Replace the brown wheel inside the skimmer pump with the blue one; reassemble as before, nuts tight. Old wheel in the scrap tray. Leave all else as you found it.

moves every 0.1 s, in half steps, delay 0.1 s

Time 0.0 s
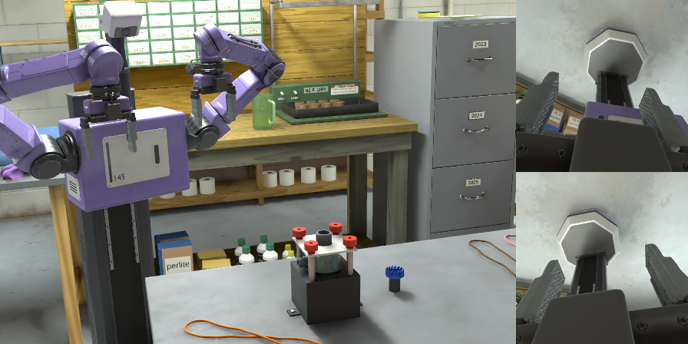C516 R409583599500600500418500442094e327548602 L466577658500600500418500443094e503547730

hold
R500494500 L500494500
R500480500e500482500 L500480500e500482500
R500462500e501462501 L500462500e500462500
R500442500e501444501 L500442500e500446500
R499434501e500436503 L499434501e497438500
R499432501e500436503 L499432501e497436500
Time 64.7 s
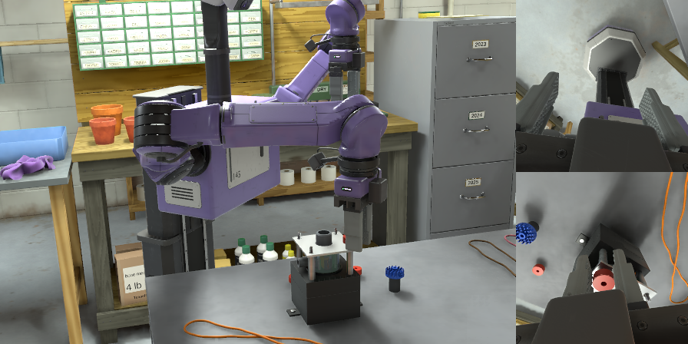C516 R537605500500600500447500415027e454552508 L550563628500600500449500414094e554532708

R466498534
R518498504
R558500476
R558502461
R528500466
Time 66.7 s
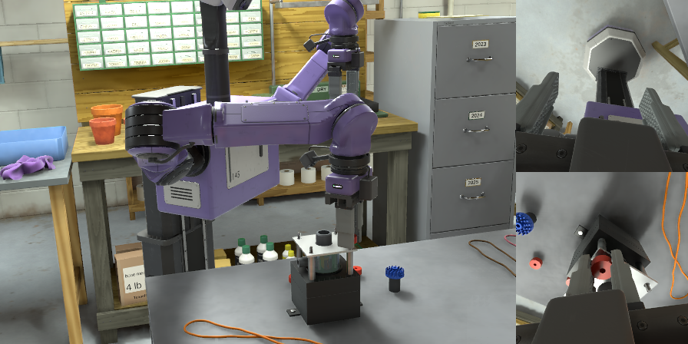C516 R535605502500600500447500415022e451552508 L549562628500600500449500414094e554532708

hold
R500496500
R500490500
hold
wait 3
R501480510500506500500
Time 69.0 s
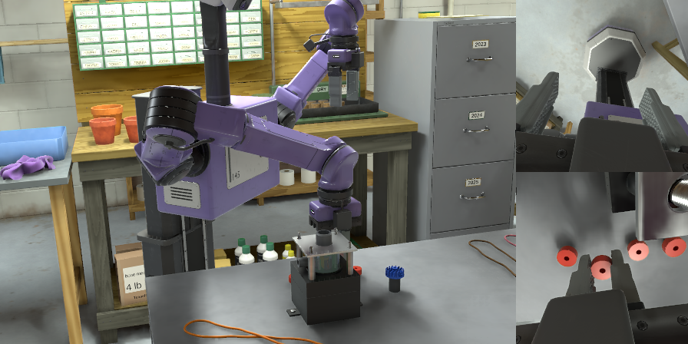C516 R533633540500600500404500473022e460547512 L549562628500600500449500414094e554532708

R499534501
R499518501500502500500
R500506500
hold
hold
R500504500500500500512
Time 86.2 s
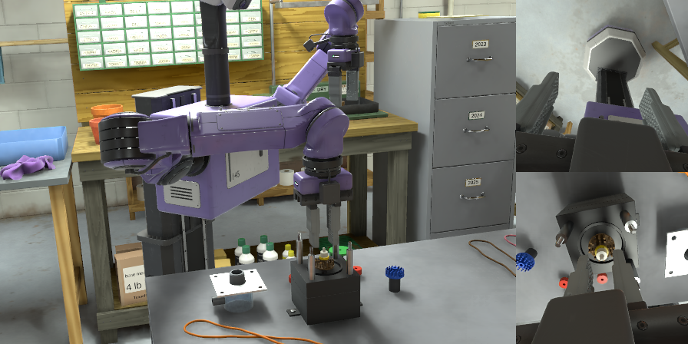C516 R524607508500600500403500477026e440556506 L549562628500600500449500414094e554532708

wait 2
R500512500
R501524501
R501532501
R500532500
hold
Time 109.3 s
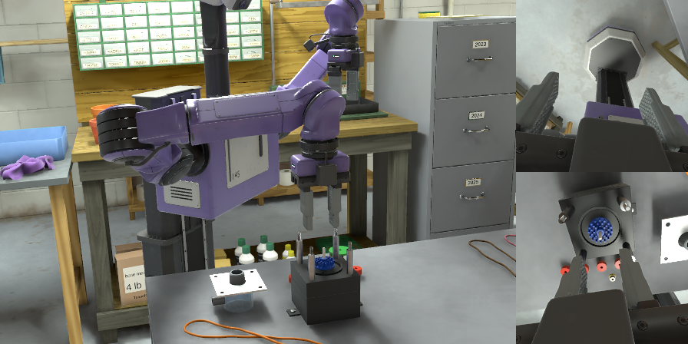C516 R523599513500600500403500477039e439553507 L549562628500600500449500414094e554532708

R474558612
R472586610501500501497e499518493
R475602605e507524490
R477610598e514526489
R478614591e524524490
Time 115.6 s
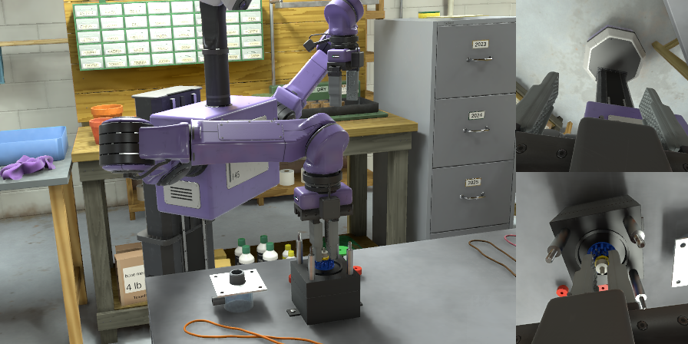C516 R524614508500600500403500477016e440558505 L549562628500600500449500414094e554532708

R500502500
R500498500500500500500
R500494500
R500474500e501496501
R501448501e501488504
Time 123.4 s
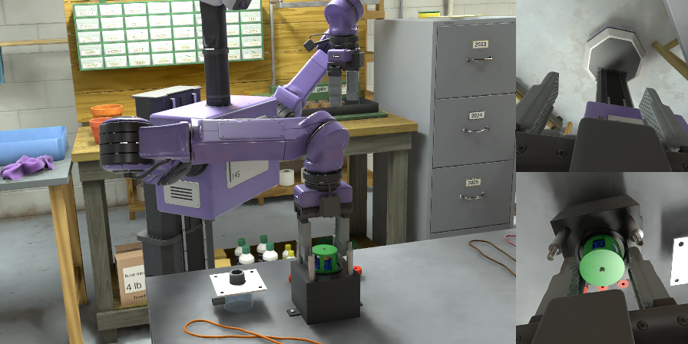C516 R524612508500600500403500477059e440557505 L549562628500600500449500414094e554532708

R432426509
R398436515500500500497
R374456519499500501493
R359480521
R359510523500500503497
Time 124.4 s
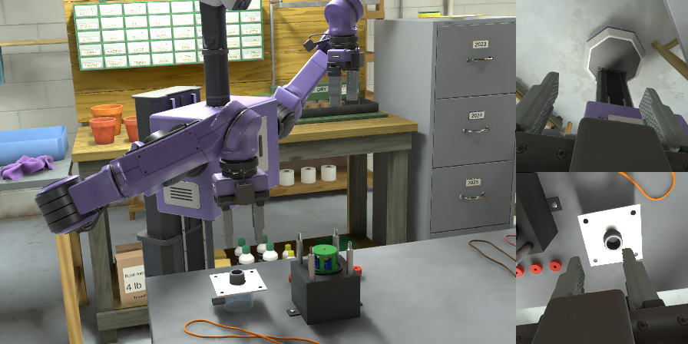C516 R488608514501600500403501476046e409585510 L549562628500600500449500414094e554532708

R484552504e479532519
R494528503e492516509
hold
hold
hold
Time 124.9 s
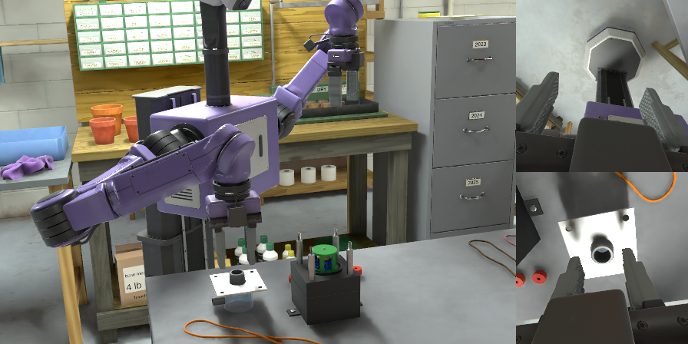C516 R484618514500600500403500476046e405592514 L549562628500600500449500414094e554532708

hold
R500518500
R500536500
R500550500
R500550500
R500536500
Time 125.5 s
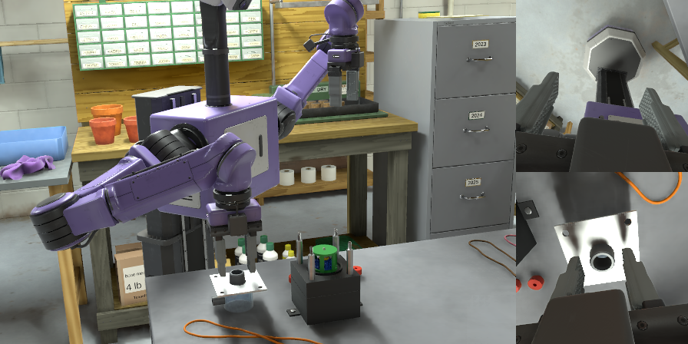C516 R483623514500600500403500476046e404594515 L549562628500600500449500414094e554532708

hold
hold
R499502501499500501475
hold
hold
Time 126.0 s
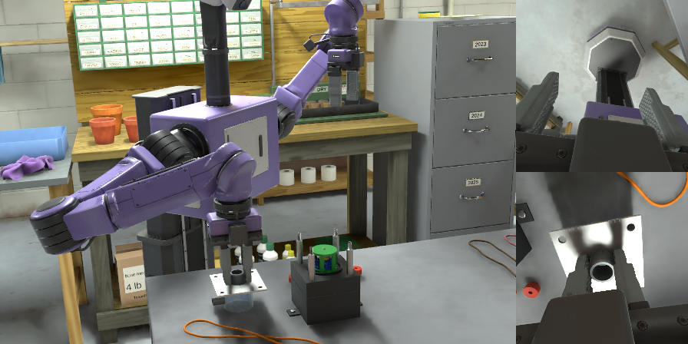C516 R483627514500600500403500476028e403596516 L549562628500600500449500414094e554532708

R500500500500500500500
R500498500
R500480500500500500490
R503454500
R507420499
R513392499
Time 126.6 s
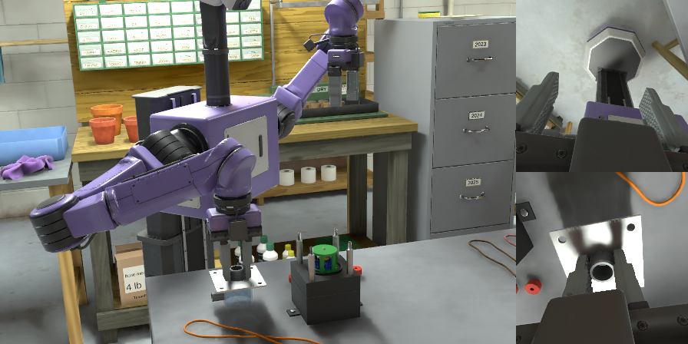C516 R483623514500600500403500477028e403595516 L549562628500600500449500414094e554532708

R525374497
R538368496
R555372493
R571382491
R589398490
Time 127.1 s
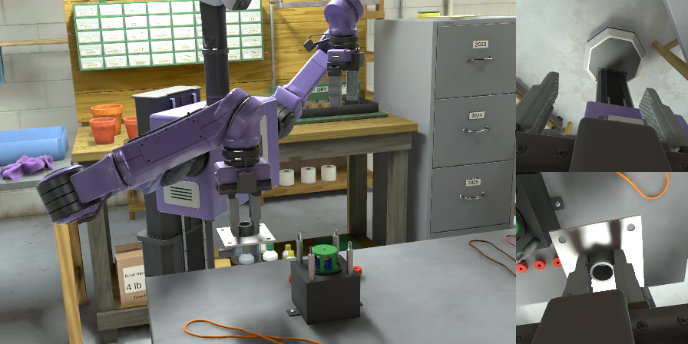C516 R488603513499600500403499477028e411580509 L549562628500600500449500414094e554532708

R606414487
R620440484
R629466481
R626502481
R616530482
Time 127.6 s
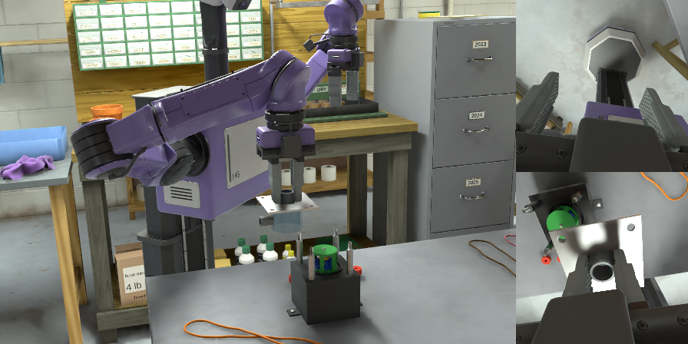C516 R510587511499600500403499477028e429559506 L549562628500600500449500414094e554532708

R583548487
R552552490
R523540494
hold
R501510499
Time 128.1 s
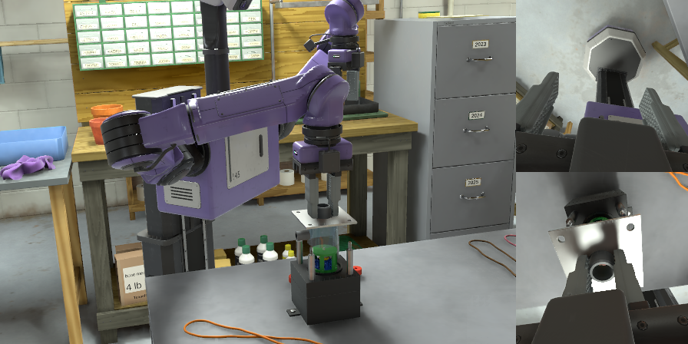C516 R524594509499600500403499477028e442555506 L550562628500600500449500414094e554532708

hold
hold
hold
R500506500
R500514500500498500500
R500522500
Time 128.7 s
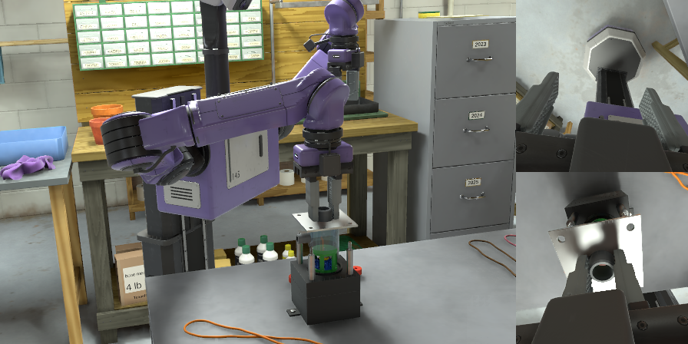C516 R524595508500600500403500477028e442556506 L549562628500600500449500414094e554532708

R500524500
R500518500
hold
hold
hold
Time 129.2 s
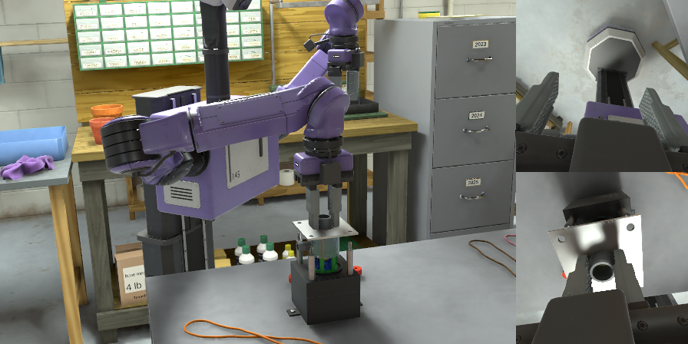C516 R524599508499600500403499476028e441557505 L549562628500600500449500414094e554532708

R500500500
hold
R500502500
R499510499
R499518499
R499524499
R500526500e497518494
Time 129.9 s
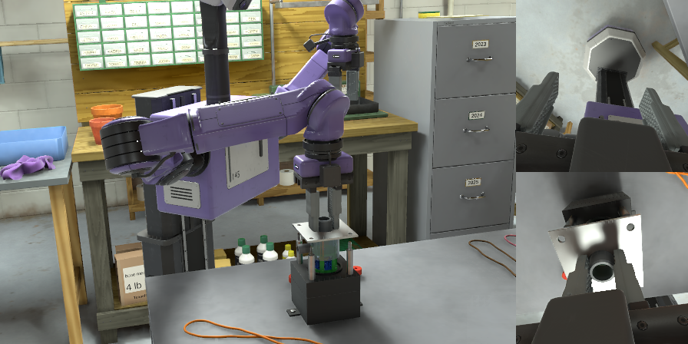C516 R524600508500600500403500476028e441558505 L549562628500600500449500414094e554532708

R499524501
R500524500
R500522500
R500520500
R499514501
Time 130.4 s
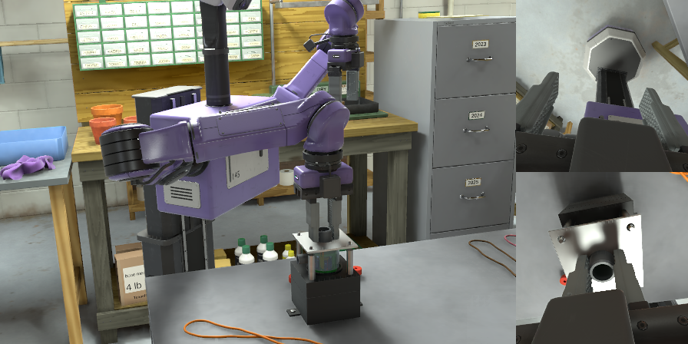C516 R524605508500600500403500476028e441561504 L549562628500600500449500414094e554532708

R499508501
hold
R500504500500500500500
hold
hold
R500504500500500500516
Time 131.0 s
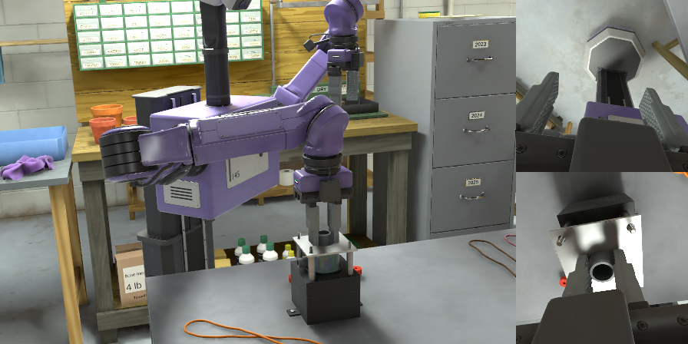C516 R524606508500600500403500476028e441561504 L549562628500600500449500414094e554532708

hold
hold
hold
R500496500
R500478500
R503458503
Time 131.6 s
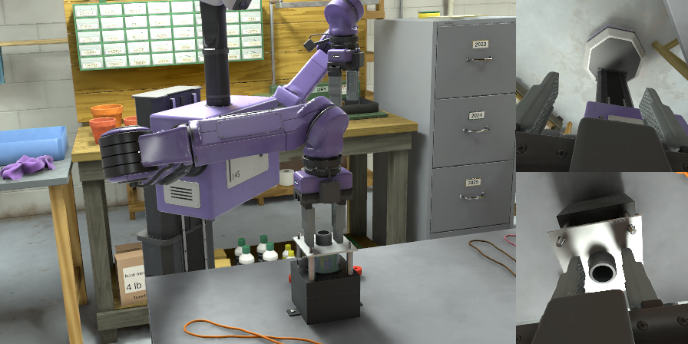C516 R524607508500600500403500476044e441561504 L549562628500600500449500414094e554532708

R513444521
R526440545500500500496
R544458578e551462514
R559482603500500500495e567464515
R567514614e575474515
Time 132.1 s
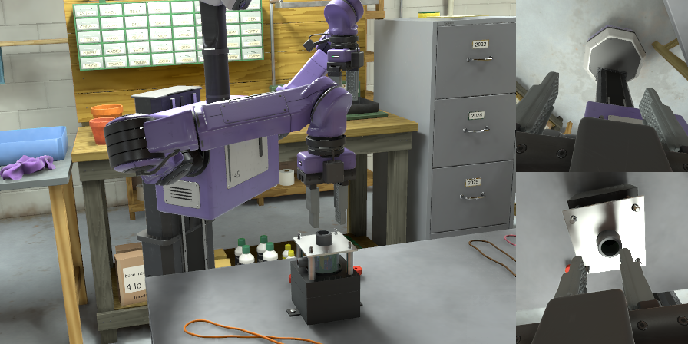C516 R527598513500600500403500476040e444556506 L549562628500600500449500414094e554532708

R569542616e581484515
R561572606e578500512
R554594596e572514509
R543616576e564530504
R533626561501500499497e554540500
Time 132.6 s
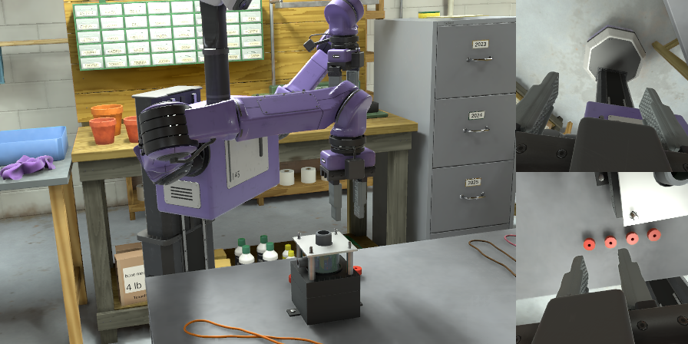C516 R539605534499600500403499476037e459553509 L549562628500600500449500414094e554532708

R521622538e542544497
R513608524e530542496
R506582511e518534496
R501558507
R500532503
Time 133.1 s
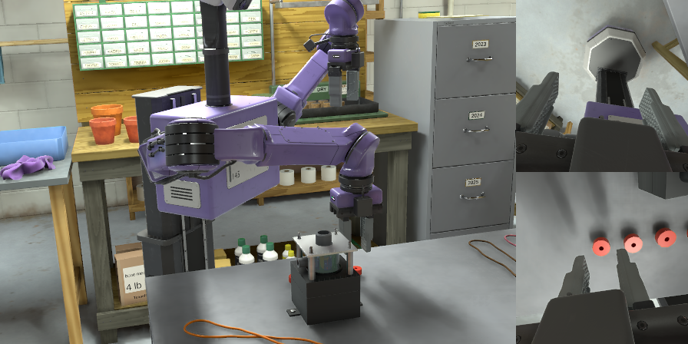C516 R544627542499600500403499476034e468560509 L549562628500600500449500414094e554532708

R500516500
hold
hold
hold
hold
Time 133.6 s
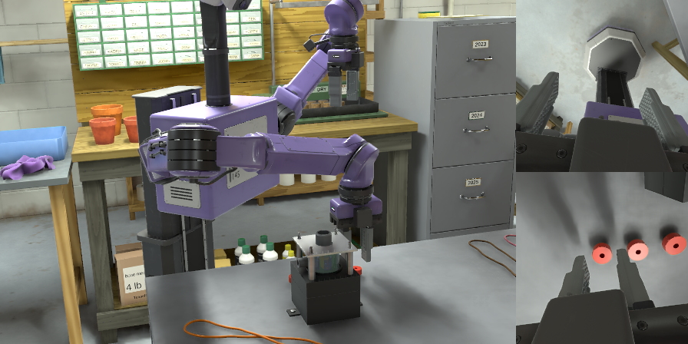C516 R544631542500600500403500476034e468562508 L549562628500600500449500414094e554532708

R500516500
R500534500
R499546501
R500544500
R500530500
R500518500
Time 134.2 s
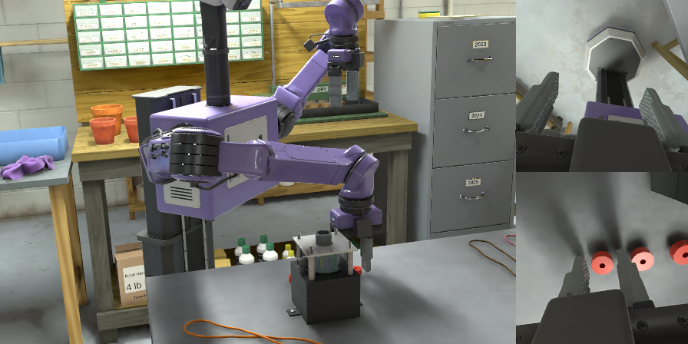C516 R544637542500600500403500476034e469564508 L549562628500600500449500414094e554532708

hold
R500502500499500499466
hold
hold
hold
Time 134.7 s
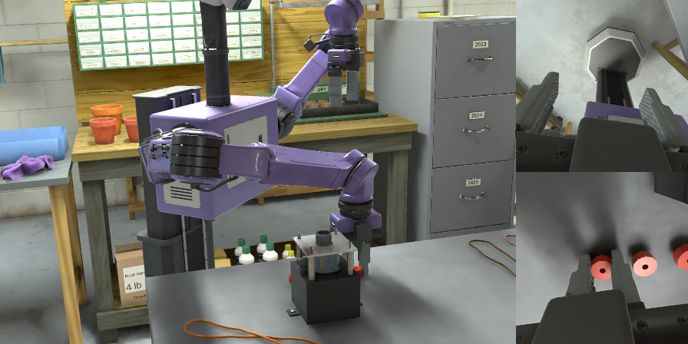C516 R544639542500600500403500476023e469564508 L549562628500600500449500414094e554532708

R499496501e499506499
R499476501500494500500e496498499
R500452500500486500500e490490499
R499422496500474500500e487476501
R494402492500464500500e479468502
R490390485500456500500e473464502
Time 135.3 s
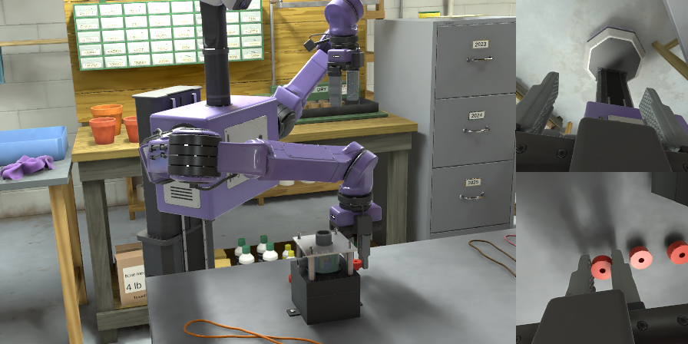C516 R544633542501600500404500471023e468563508 L549562628500600500449500414094e554532708

R486386477500452500500e469468500
R480388466500450503500e467474499
R476392456500450503500
R470400445500452503500
R463410435499452501500
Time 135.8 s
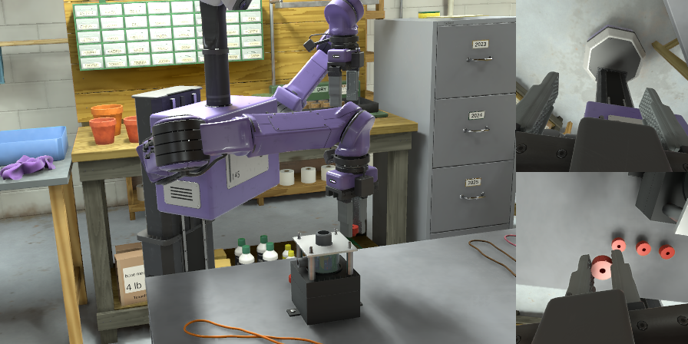C516 R541614538501600500416501446023e462558508 L549562628500600500449500414094e554532708

R456428422500452500500
R450450417500452500500e442516485
R456482425500458500500
R466510441499466501500
R480520463499478501500
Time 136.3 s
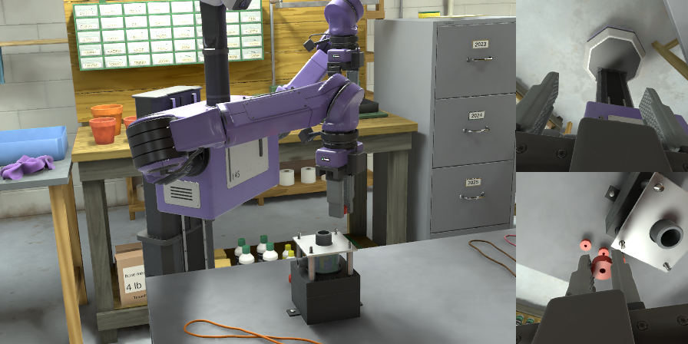C516 R533599524501600501440501420023e452558505 L549562628500600500449500414094e554532708

hold
hold
hold
hold
hold
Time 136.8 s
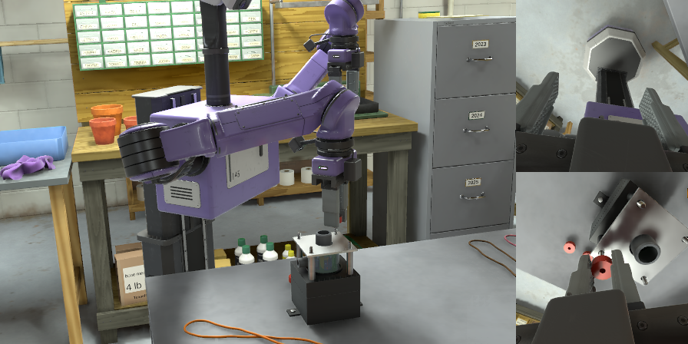C516 R530602519500600500448500415023e449560504 L549562628500600500449500414094e554532708

R500508500
R501514501
R501522501
R500522500
R500518500
hold
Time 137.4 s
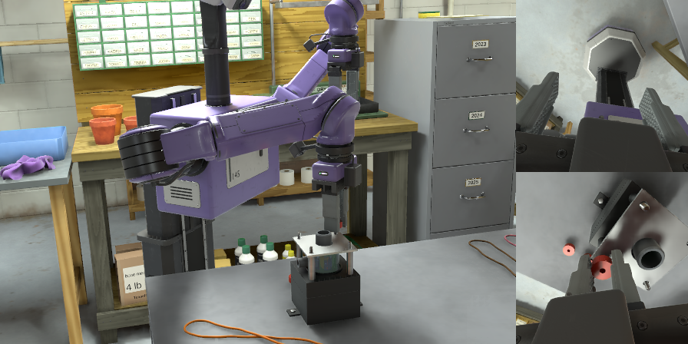C516 R531604519500600500448500415023e449561504 L549562628500600500449500414094e554532708

hold
hold
hold
R500504500500500500510
R499504499500500500504
R506502491
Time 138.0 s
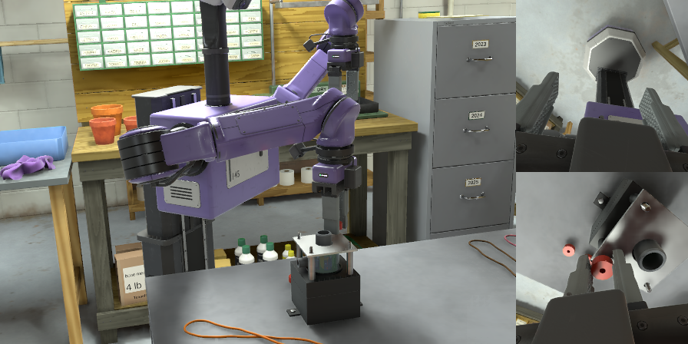C516 R531605519500600500448500415026e449562504 L549562628500600500449500414094e554532708

R518500479
R528498477
R530500490
R506500511
R465502538e472504497
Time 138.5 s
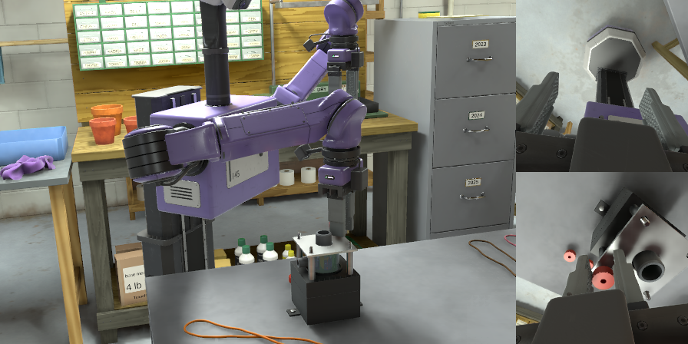C516 R534605517500600500447500415027e451561504 L549562628500600500449500414094e554532708

R439500541e449510495
R441498526e449514495
R476498496500500500500e480508497
R528498463e523504500
R561502459e550496504
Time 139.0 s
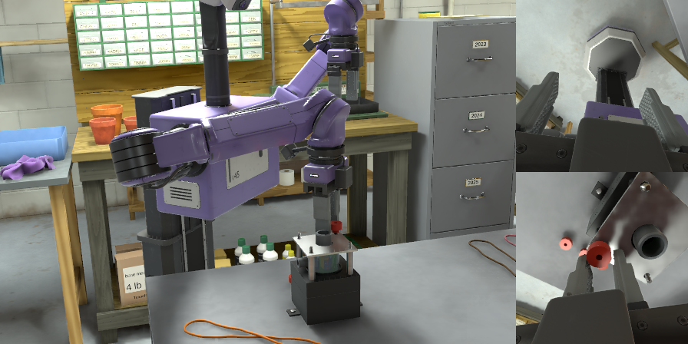C516 R527605522500600500448500415027e445563504 L549562628500600500449500414094e554532708

R561502473
R523502503
R468500536
R439498541
R441496526
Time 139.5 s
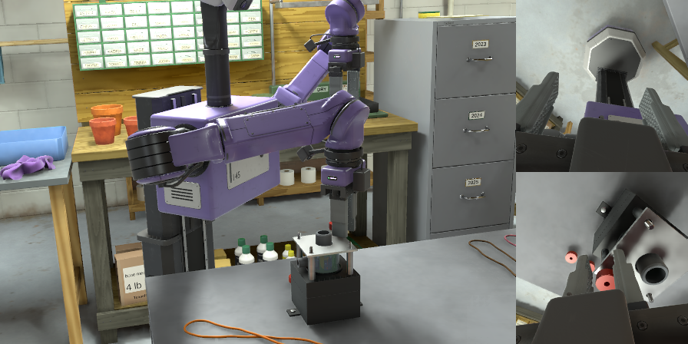C516 R533606518500600500448500415027e451562504 L550563627500600500449500414094e554532708

R477498494
R531500463e523504500
R559502457e551500503
R561502473
R521502504
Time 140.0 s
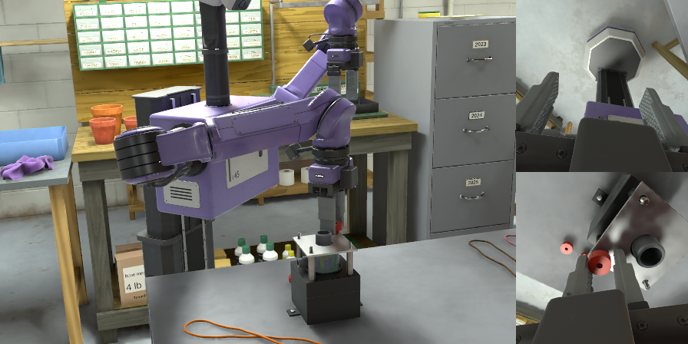C516 R531605519500600500448500415027e449562504 L549562629500600500449500414094e554532708

R469500537
R439498541
R441498526
R477498494
R531500463e523504500
